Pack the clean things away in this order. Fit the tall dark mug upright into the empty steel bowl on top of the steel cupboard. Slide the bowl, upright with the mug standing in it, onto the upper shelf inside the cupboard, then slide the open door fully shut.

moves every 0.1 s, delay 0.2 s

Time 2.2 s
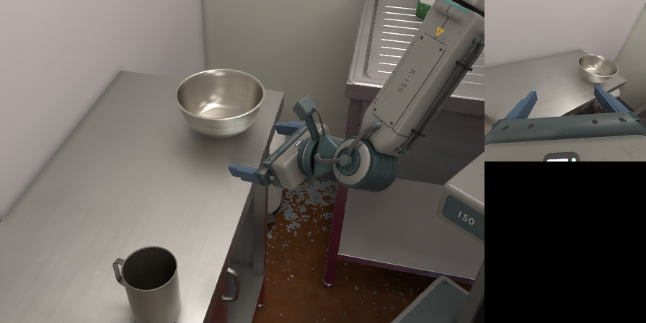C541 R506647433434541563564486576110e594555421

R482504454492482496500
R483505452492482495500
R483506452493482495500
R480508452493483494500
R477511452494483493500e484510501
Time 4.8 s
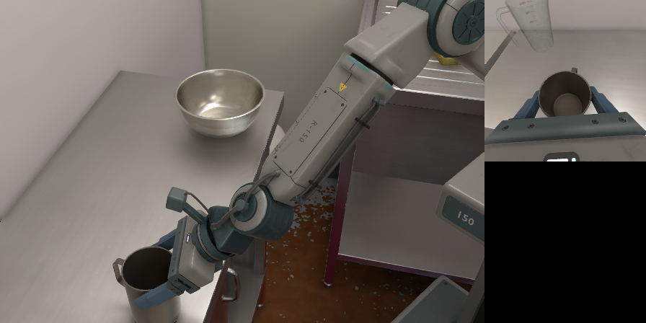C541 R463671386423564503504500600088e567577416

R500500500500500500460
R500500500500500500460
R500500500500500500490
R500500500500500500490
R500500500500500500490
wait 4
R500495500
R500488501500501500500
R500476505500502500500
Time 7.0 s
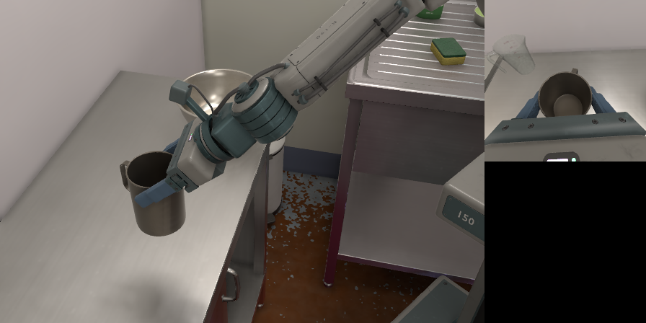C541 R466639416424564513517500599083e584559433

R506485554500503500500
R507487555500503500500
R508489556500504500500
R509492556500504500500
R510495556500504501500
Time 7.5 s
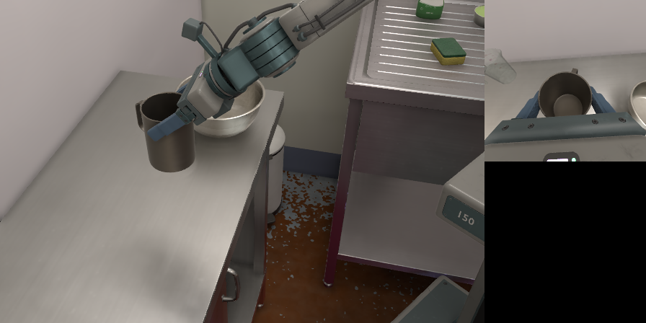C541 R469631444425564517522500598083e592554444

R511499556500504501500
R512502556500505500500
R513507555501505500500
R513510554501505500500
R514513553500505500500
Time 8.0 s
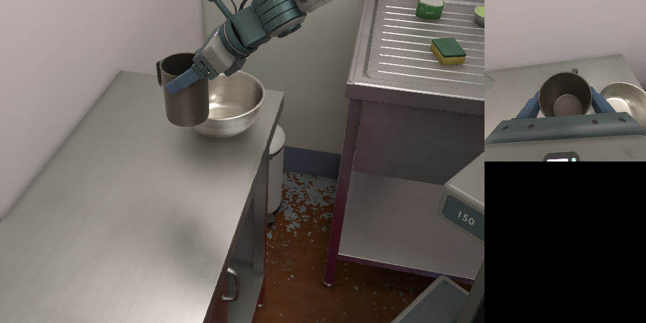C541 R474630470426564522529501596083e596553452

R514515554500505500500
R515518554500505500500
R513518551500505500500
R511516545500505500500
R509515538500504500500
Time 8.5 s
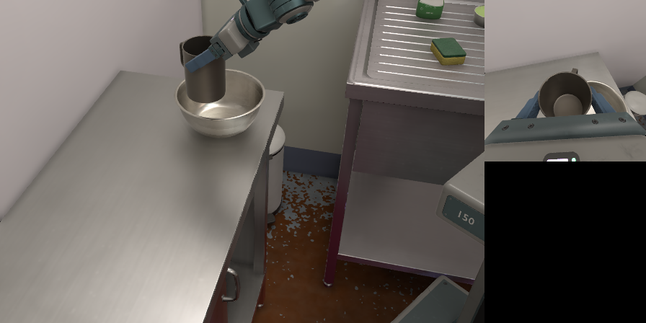C541 R482639501429564529538500593083e594556460

R506511526500503500500
R503507516
R501502507
hold
hold
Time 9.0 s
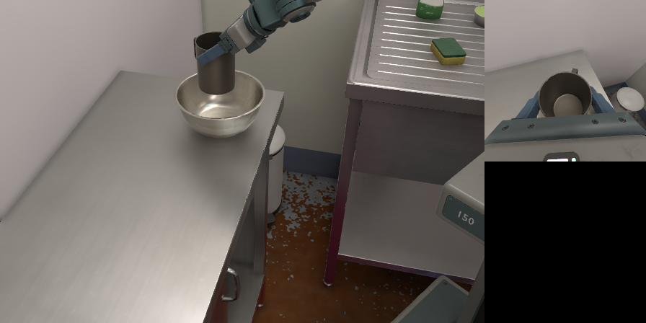C541 R485645515430564533543500591083e592558464

hold
hold
R501503500
R501506500
R501512499
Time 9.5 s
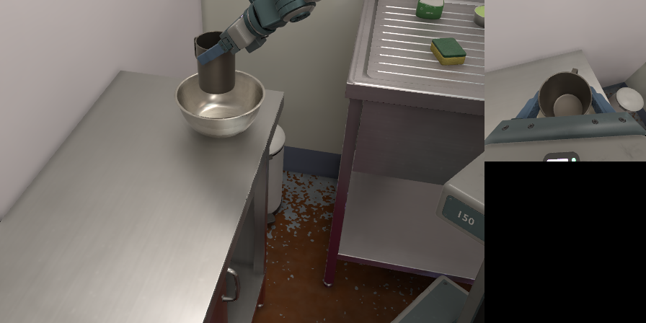C541 R485645516430564533543500590083e591559464

R502517499
R502523499500501500500
R502527500
R502530500
R502529500501500500500
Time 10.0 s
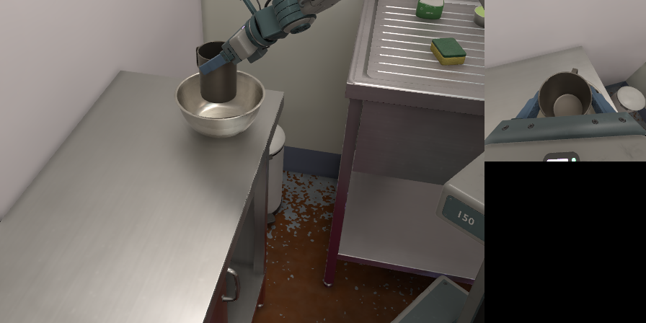C541 R486654515430564533543501590083e582563455

R501525500
R501520500
R501516500
R501513500
R500510499
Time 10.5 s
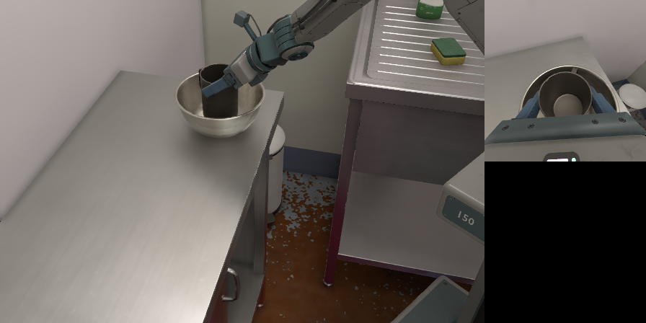C541 R487667516430564533543500590083e572570450

R500506500500500500527
R500503500
hold
hold
hold
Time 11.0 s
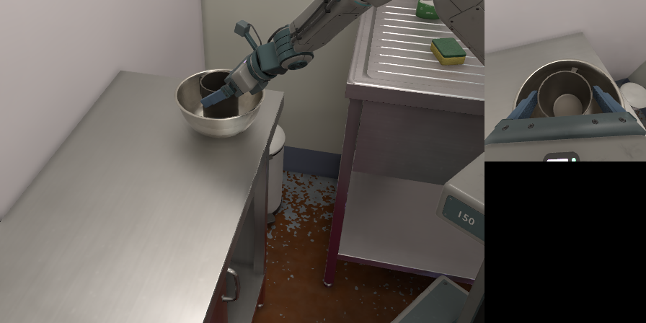C541 R487671515430564533543500590110e570572449

hold
R504496498
R509490496
R516480491502499500500
R522473486503498499500
R527469478505496499500
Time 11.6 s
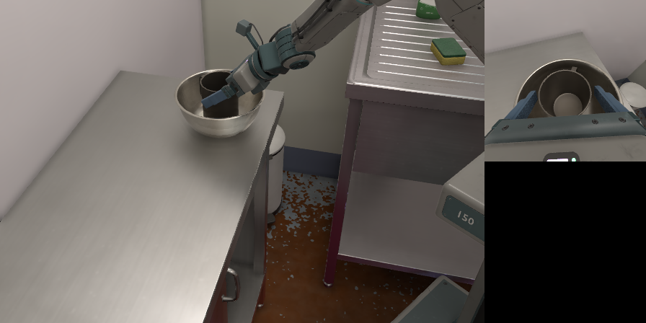C541 R488669515430564533543500590110e572570449

R528469473507494499481
R520479467510493498500
R510491465512492497460
R501504463514490497466
R496511466515490497476
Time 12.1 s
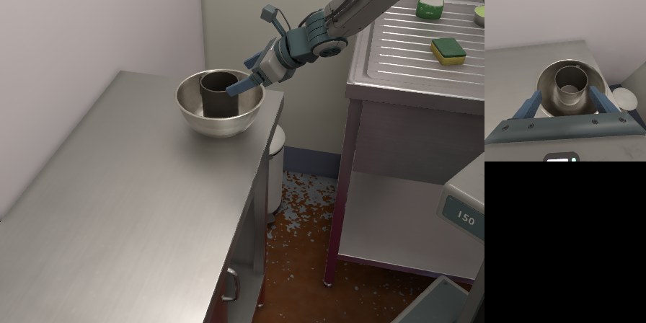C541 R501655503429561534535490593091e585558437

R490516472516490497500e476529447
R486519479515490497500e471540446
R487517489511493498500e474538459
R490512497507496499500e482527477
R495506502e490514491
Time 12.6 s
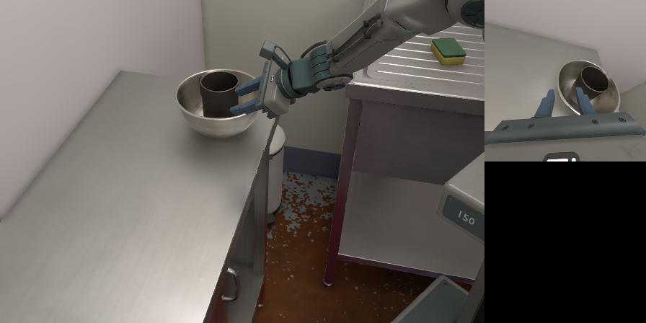C541 R497662486425556536516462591040e575572408

hold
hold
hold
R498503501
R494506503
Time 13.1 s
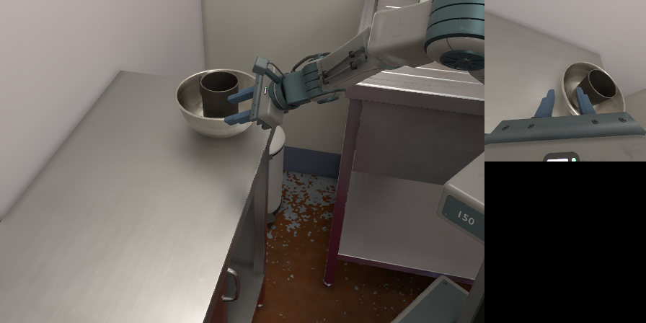C541 R495664486425554537514458590040e572576406

R488512506
R483517508
R478521511
R476522512500499500493
R478519512
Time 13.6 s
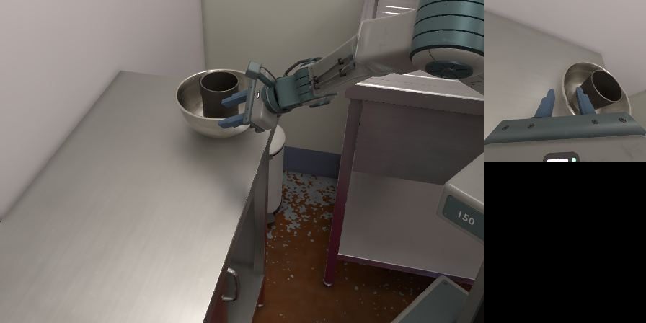C541 R489669489425554537514458590040e565583408

R481515509500500500488
R487509506
R493506503500500500489
R497502502
R499501501500500500494
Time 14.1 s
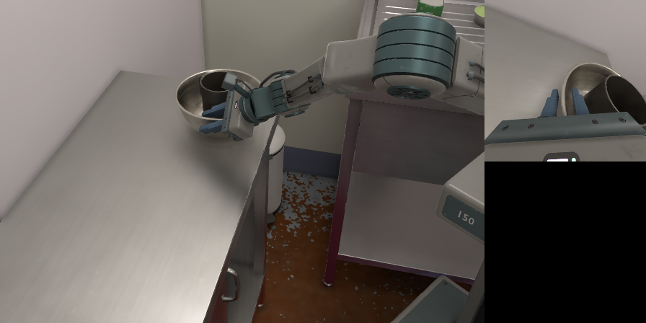C541 R480677494425555537513458590026e559591412

R499500500
R499501500
hold
hold
hold
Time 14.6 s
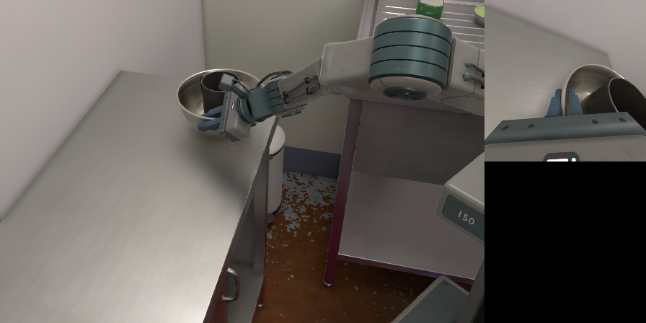C541 R479678494425555537513457590012e558592413

R500500500500500501490
hold
hold
hold
hold
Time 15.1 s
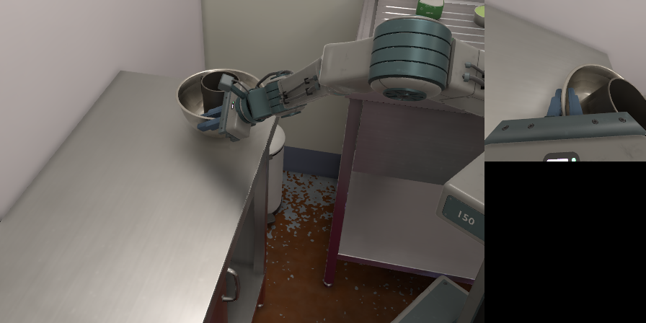C541 R479678494425555537513457589011e558592413

hold
R500496500
R500491500
R500483499
R500476500
R500477500
R500483500
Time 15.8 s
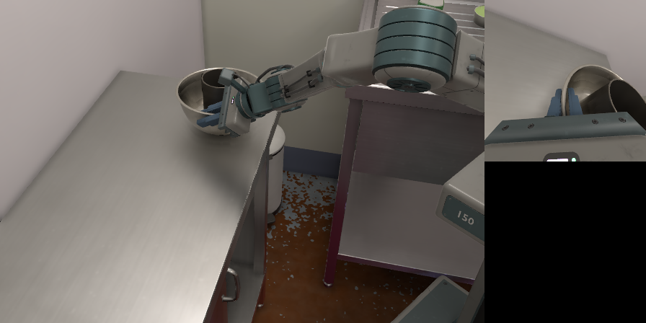C541 R479673494425555536513459590011e560589414

R500491500
hold
hold
hold
R505499500502500500500
R510498500502501500500
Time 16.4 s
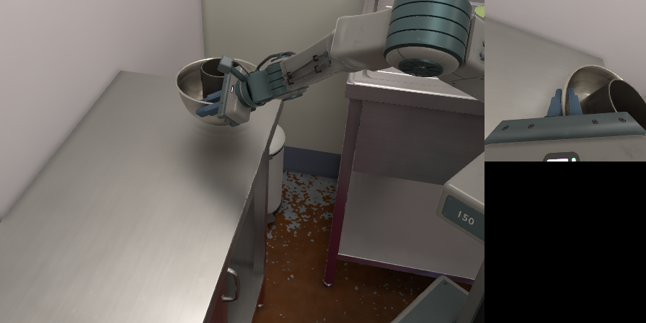C541 R479668494425555536513458590011e563584415

R520498499502503499500e507494493
R529497499502504499500e510492489
R541497499502505499500e512493482
R549498499502506499500
R555499499503508499500
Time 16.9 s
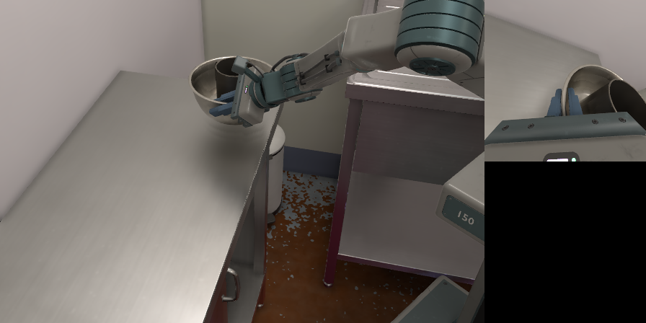C541 R488667494426554540517457589011e566581412

R558501500503509499500
R558506500502510499500
R556511500502511499500
R548519501502511499500
R540528501502510499500e490529482
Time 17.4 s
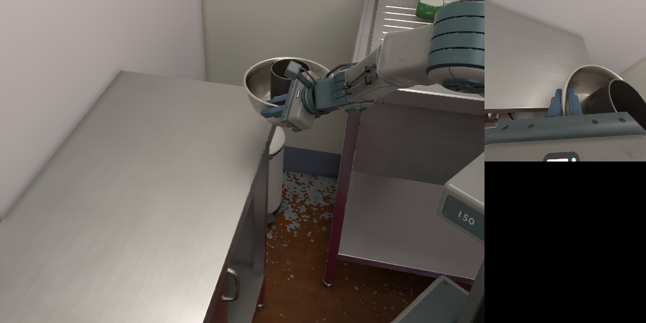C541 R519670493435554553531455584011e573581397

R532539500501507500500e481540487
R527548498501505500500e477552488
R521554495501502499500e476562488
R514556493501499498500e479564491
R507556492501496498500e484566493
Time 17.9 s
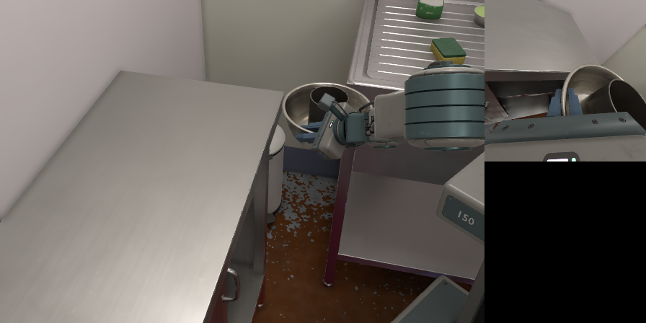C541 R534688493441554561541455579011e566597391

R499556491501494499500
R489554490501491499500
R480552489501489499500
R472549489501488499500e497546506
R467546489501487499500e497539509
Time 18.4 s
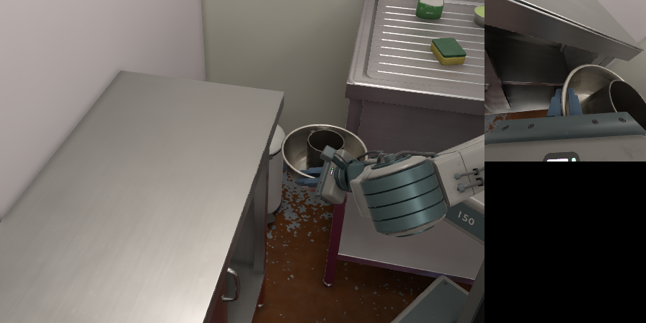C541 R533717488435554554531455583011e558630387

R464540490500487499500e498534510
R464535491500488499500e500533510
R468527492501490499500e500525509
R474521494502491499500e499518509
R482512496502494500500e499511507
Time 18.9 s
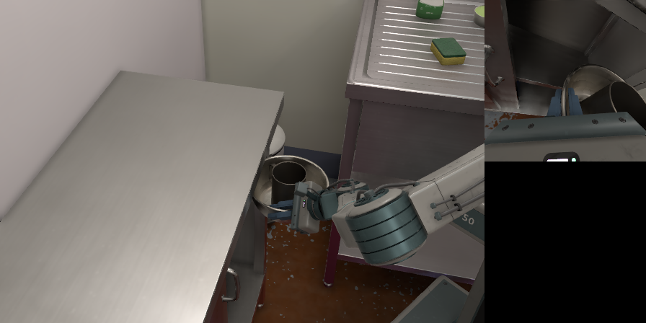C541 R516740483425555537512455589011e556651392

R489507498501497500500e500507504
R495502499e501504501
Re502503498
R500499500
hold
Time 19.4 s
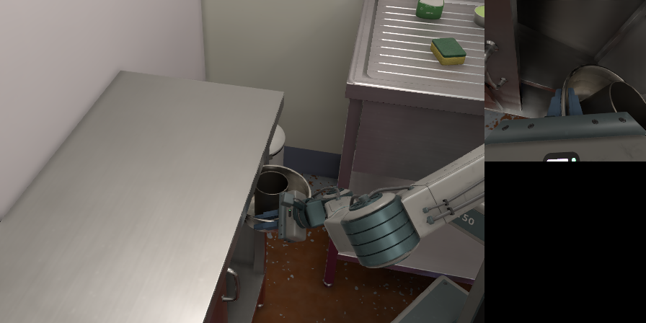C541 R508745481423555532505455589011e555657395

R500499500501499500500
R497501500
R493503501501498500500
R486508501502496500500
R480513502502493500500
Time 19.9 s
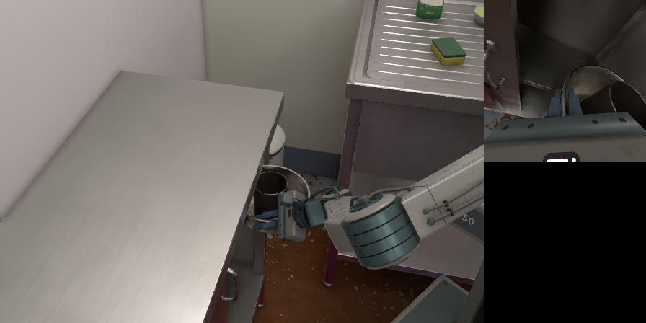C541 R507746481422555531504455589011e556657395

R471518502501491500500
R466521502501490500500
R464523503501489500500e495520530
R464523503501487500500e496521533
R465522504501487500500
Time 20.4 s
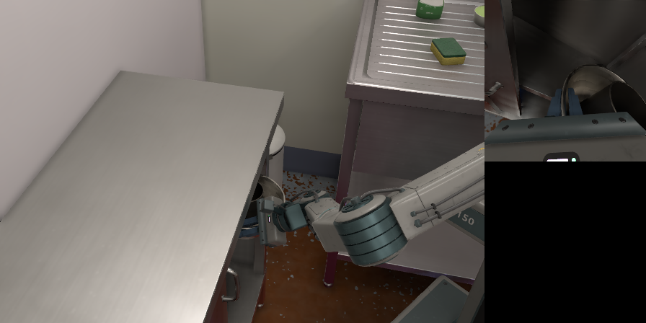C541 R494755482418555519491455589011e554665403

R468520503501487500500
R474515503501489500500
R478510503502491500500
R480505503502494500500
R481503503501496500500
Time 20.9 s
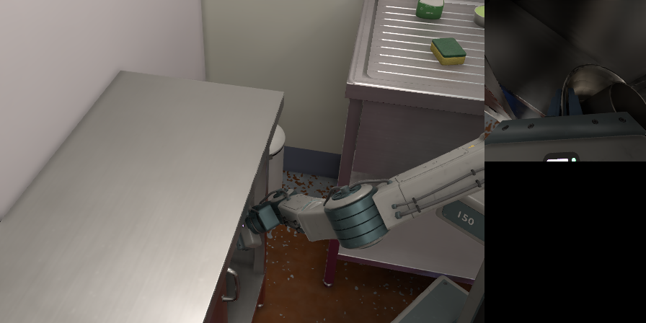C541 R477765484416555500471455585011e553676420

R481501503
R481501502501499501500
R484500501
R489501502500500501529
R494500501499500501500
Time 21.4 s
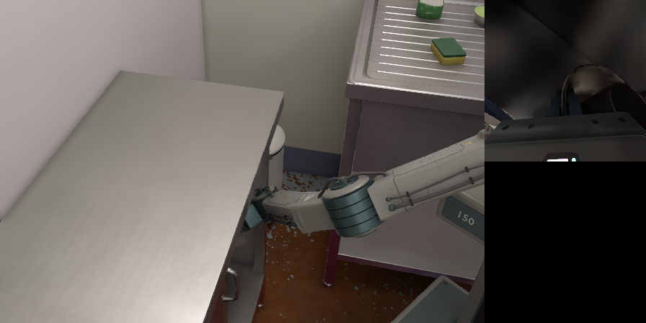C541 R467767485417555496466454582011e554679430

hold
hold
hold
hold
R505497500
R512493500
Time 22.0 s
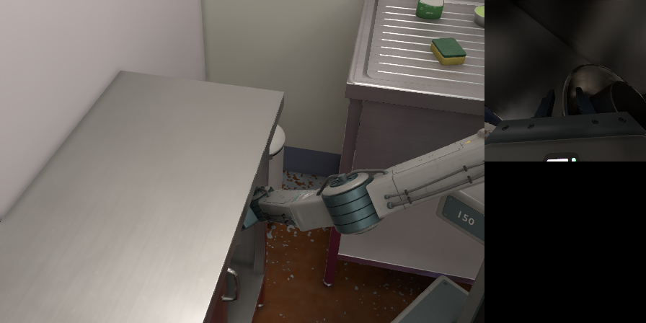C541 R465767485416554496467455583040e554679432

R522486499499501500500
R532482497497502499500
R542479492496504499500
R548479485494505499500e498478465
R549484476492507499500e500478464
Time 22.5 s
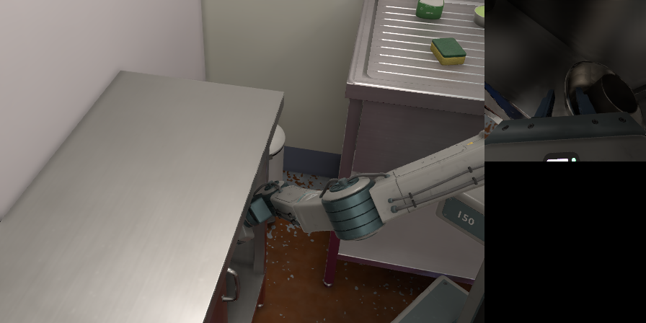C541 R478760484416555497469458585040e552674421

R547490468491509499500e502479464
R541496461489511499500e504479464
R535498456487512499500e504477468
R527500455485513499500
R520499456485513499500
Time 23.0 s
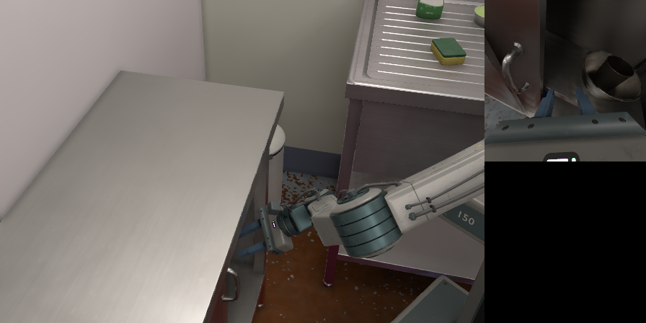C541 R501755468417556501484474595040e553662403

R513498459486513499500
R509498463487512499500
R505498472490509500500e501481492
R502499482493505500500
R501500492
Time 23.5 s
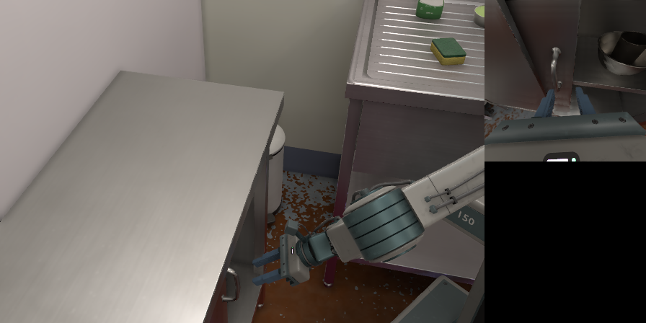C541 R507754449418557505503496600040e555652394

R500500497499501500500
hold
hold
R496502500
R491506499
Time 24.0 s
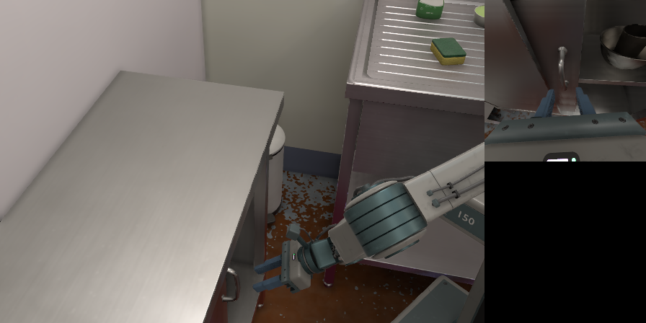C541 R508754446418557506507500600040e555648393

R483512498
R476516497500500500496
R474518498
R477516499500500500492
R483512500
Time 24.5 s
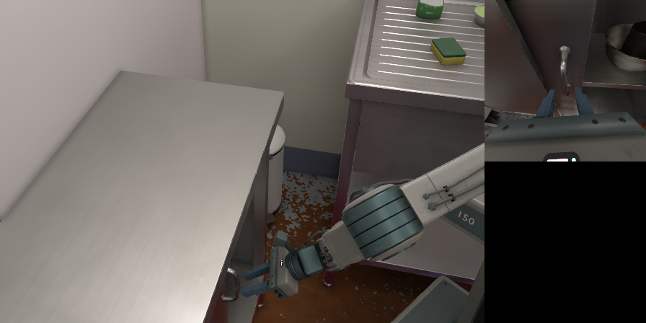C541 R500759445418557506507500600036e555651394

R489507500500500500486
R494504501
hold
hold
R500500499500500500486
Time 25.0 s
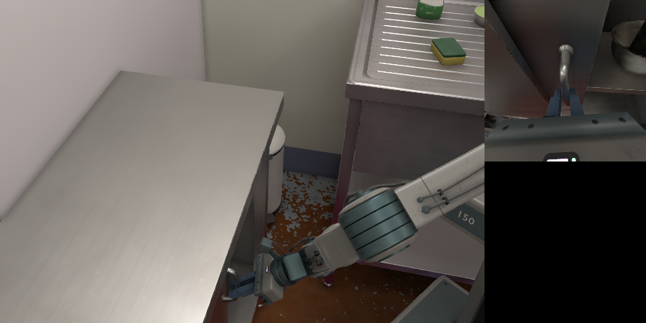C541 R493764445418557506507500600014e554656397

hold
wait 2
R501500502
R502500507
R504500516e494501514
R507500527e492503520
